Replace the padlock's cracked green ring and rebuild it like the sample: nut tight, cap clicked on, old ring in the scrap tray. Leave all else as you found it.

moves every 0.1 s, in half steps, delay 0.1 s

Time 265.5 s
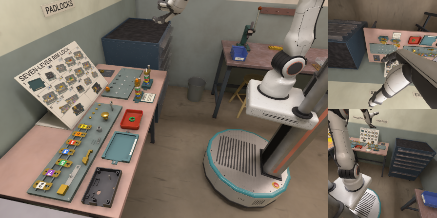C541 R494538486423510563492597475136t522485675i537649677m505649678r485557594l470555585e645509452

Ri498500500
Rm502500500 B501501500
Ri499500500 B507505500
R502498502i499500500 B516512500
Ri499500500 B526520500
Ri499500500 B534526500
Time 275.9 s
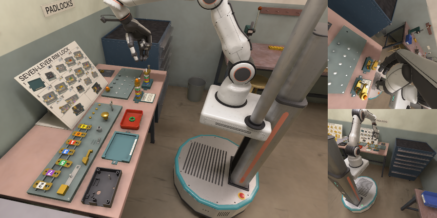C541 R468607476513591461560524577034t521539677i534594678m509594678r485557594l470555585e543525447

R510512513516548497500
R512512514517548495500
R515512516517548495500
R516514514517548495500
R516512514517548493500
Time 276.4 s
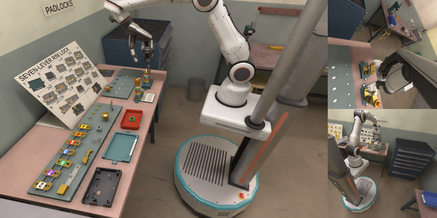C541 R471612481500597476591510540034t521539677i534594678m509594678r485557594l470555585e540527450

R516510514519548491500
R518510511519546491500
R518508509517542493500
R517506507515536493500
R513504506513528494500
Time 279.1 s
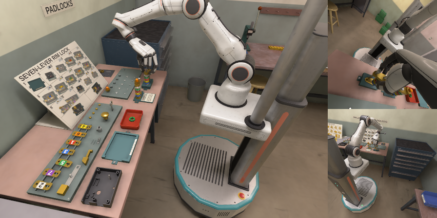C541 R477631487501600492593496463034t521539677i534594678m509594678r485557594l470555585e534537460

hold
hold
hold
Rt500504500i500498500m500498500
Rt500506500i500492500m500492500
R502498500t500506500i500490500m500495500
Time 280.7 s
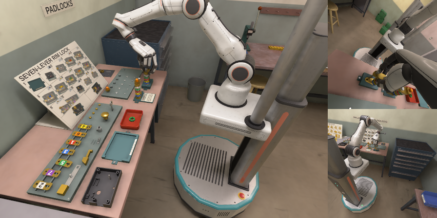C541 R477631487501600492593496463021t522545676i534586678m509589678r486558585l470558577e534537460

Rr500501496l500501497
hold
R502494500r500501497l500501497
R500490500502498500500r499502498
R500486498504492499500
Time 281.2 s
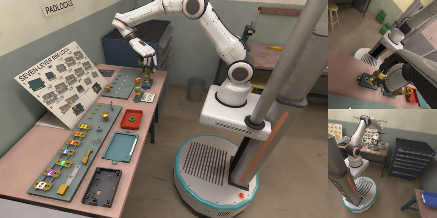C541 R476630487501600493593497465021t522545676i534586678m509589678r486560580l469559572e534536460

R500486498506486499500
R500486498508486497500
R500486498508486497500
R500486498508484499500
R502484498508484499500
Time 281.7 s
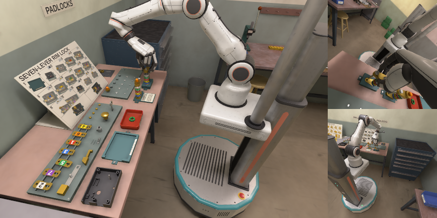C541 R476627487503600500598497478021t522545676i534586678m509589678r486560580l469559572e534535456

R502484498508486499500
R502486498506488499500
R502492500504492499500
hold
hold
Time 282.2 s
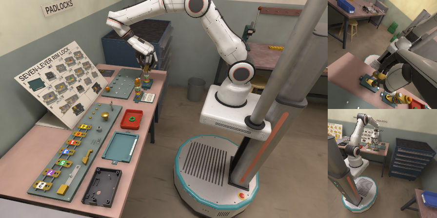C541 R476625487504600504599497486021t522545676i534586678m509589678r486560580l469559572e535533453

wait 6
R502498500
hold
hold
hold
R504504499498506500500
R504508501496510499500
R502510502496508499500t499514496r500501499
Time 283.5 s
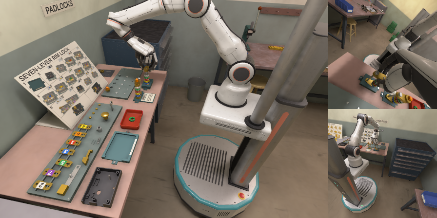C541 R476626487504600502598496482021t522545676i534586678m509589678r486560580l469559572e534534454

R502508500
R504506499
R504506499
R502508500
R502508500
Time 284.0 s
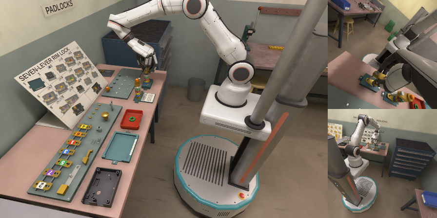C541 R476629487505600501598496480021t521545676i534586678m509589678r486561579l469559572e533535455

R502506500
R502504500
R502502500
hold
hold
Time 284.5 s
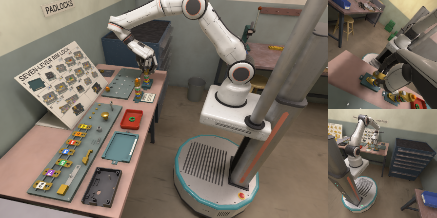C541 R476631487505600501598496480021t521545676i534586678m509589678r486561579l469559572e533536455

hold
hold
R502498500t500507498i499497499m500495498
Rt499500500i500499500m500499500
Rt500499500i500501500m500501500
Rt500499500i500502500m500502500
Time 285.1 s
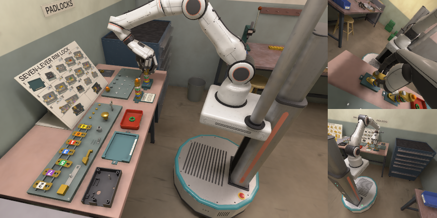C541 R476631487505600501598496480023t521543677i534587678m509590678r486561579l469559572e533536455

Rt500499500i500503500m500502500
Rm500502500
hold
Rm500500499r500500501l500500501
Rt500499500i500501500m500499500r500496504l500499502
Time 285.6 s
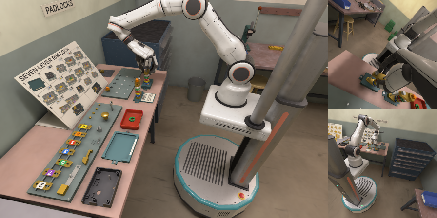C541 R476631487505600501598496480027t521542677i534590678m509592678r486560580l469559573e533536455

Rr500497509l501497508
R502492502i500501500r500499506l501498505
R502480502i500501500r500500504l502497505
R502470500r500500503l501498504
R502464500
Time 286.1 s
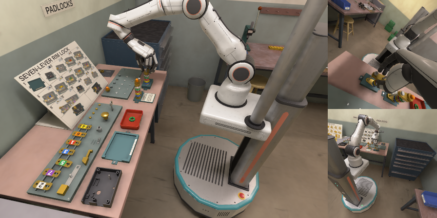C541 R476627487504600501598496480029t521541677i534591678m509592678r486557589l470555581e533535455

R502464500r500500503l500500502
R502464500r500500503l500501502
R497468496500494500500r500500503
R487470492500482500500l500501502
R476480488500474500500
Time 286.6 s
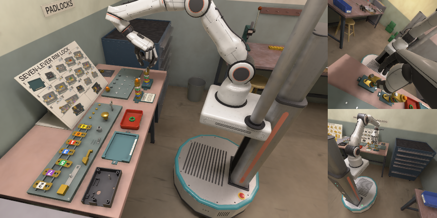C541 R475618486504600501599496487029t521542677i534591678m509592678r486557593l469555584e535533453

R467492483500468500500
R463502482502464500500l501500500
R460504480502464500500
R460506480500464500500
R461508482500464502500
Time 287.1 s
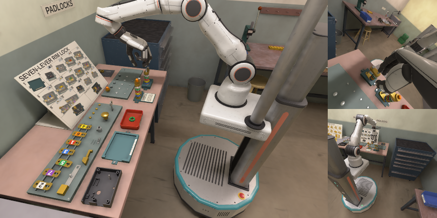C541 R464618481504600502598495520029t521542677i534591678m509592678r486557593l470556584e530537447

R463512484500464502500
R463512482500464502500
R463514482500464502500
R463516484500464502500
R465516483500464502500
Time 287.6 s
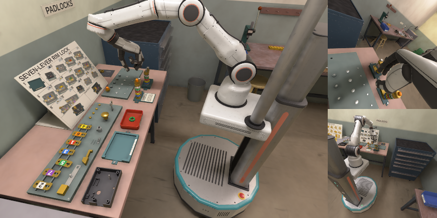C541 R453623476503600503585496552029t521542677i534591678m509592678r486557593l470556584e526539441

R465518483500464502500
R465518483498464502500
R465518483498464502500
R465518483500464502500
R465518483500464502500
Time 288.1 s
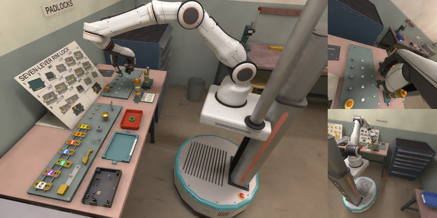C541 R443628471502600503563496578029t521542677i534591678m509592678r486557593l470556584e525540436

R465518483500464502500
R465518485500464502500
R465518485498464502500
R465518483498464502500
R465518485500464502500
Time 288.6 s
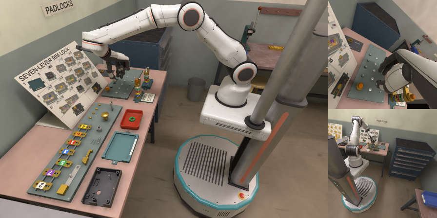C541 R432634467502600503532496595029t521542677i534591678m509592678r486557593l470556584e525541433

R465518485500464502500
R465518483498464502500
R465518483498464502500
R469516487500468502500
R474514488500474502500
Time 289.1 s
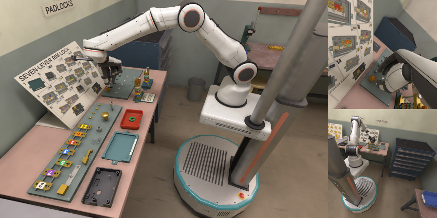C541 R421640462501600504497496600029t521542677i534591678m509592678r486557593l470556584e524541431

R481508493498484502500
R493502497498494502500
hold
hold
R502498502500500502500
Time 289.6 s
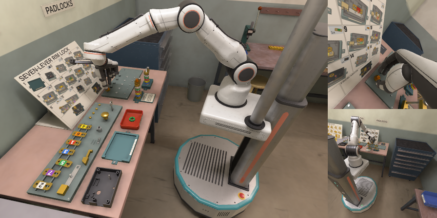C541 R419641461500600503492497600029t521542677i534591678m509592678r486557593l470556584e524541431

hold
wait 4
R503496504
hold
hold
hold
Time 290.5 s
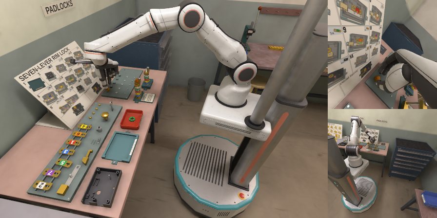C541 R419641461500600504492496600029t521542677i534591678m509592678r486557593l470556584e524541431

R502510502
R504520501
R504524501
R504522501
R502522500
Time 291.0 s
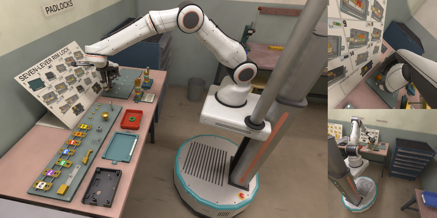C541 R419645461500600504492496600029t521542677i534591678m509592678r486557593l470556584e523543431

R502520500
hold
R502500502
hold
hold
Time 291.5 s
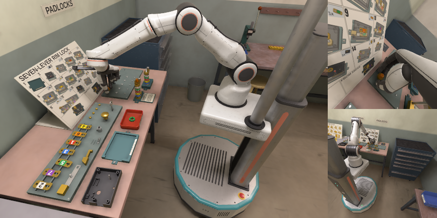C541 R419649461500600504492496600029t521542677i534591678m509592678r486557593l470556584e522544431

hold
Rt500506500i500496501m500494500
hold
Rt500505500i500495500m500495500
Rt500502499i500498499m500499499
Rt501506498i499497499m499497498r500500497l500500497
Rt501508498r500500496l501500496
